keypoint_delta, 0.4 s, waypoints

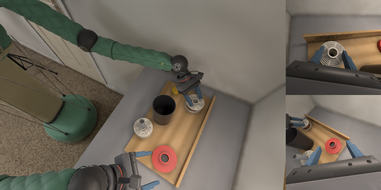R -5 517 3, 71 68 18, 25 0 -97, 80. L 230 639 310, 45 67 -59, -80 1 -61, 58. Camera 719, -6 88 48, 100 6 0

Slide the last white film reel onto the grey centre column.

R500500500 L500500501532499524468500476
